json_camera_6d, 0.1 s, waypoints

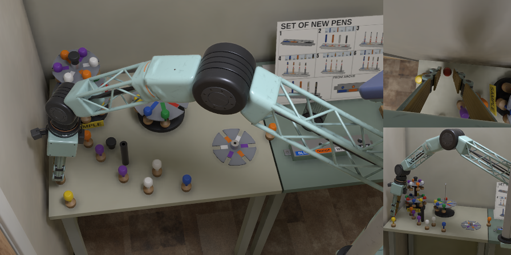R -418 129 1633, -26 57 78, -11 -82 56, 41. Camera 2296, 5 -57 -82
{"arm": {"position": [-0.418, 0.129, 1.633], "rotation": [-0.959, -0.066, -0.276, -0.106, -0.820, 0.563], "gripper": 0.041}}

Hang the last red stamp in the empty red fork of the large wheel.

{"arm": {"position": [-0.418, 0.128, 1.632], "rotation": [-0.959, -0.066, -0.276, -0.106, -0.820, 0.563], "gripper": 0.026}}
